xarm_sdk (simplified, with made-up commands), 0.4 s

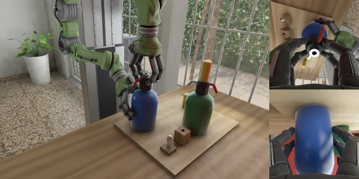R 483 -114 78, 80 11 -59, -14 99 0, 87, tips 19 -53 147, 18 50 147, -18 54 147, -18 -57 146. L 498 -114 216, 0 0 -100, -95 -30 0, 29, tips 19 23 146, 18 -22 146, -18 -24 146, -18 24 146. Base. Camera 983 -494 478, -74 51 -44, 56 83 2
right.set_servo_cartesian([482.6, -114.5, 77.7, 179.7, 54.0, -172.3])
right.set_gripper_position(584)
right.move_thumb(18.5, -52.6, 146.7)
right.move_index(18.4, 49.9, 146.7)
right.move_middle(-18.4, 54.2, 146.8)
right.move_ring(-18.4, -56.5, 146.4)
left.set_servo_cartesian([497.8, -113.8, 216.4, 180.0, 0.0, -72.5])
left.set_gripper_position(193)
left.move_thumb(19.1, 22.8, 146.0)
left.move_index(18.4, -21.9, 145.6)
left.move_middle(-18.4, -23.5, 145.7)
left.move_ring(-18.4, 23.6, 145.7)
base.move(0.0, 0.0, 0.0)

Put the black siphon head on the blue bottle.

right.set_servo_cartesian([482.0, -114.2, 77.2, 179.7, 54.1, -172.3])
right.set_gripper_position(486)
right.move_thumb(18.5, -46.0, 147.0)
right.move_index(18.4, 37.6, 146.7)
right.move_middle(-18.4, 38.8, 147.1)
right.move_ring(-18.4, -37.5, 147.4)
left.set_servo_cartesian([496.8, -113.6, 243.5, 180.0, 0.0, -45.4])
left.set_gripper_position(332)
left.move_thumb(18.7, 32.7, 146.4)
left.move_index(18.4, -32.7, 146.1)
left.move_middle(-18.4, -31.9, 146.7)
left.move_ring(-18.4, 32.0, 146.6)
base.move(0.0, 0.1, 0.0)
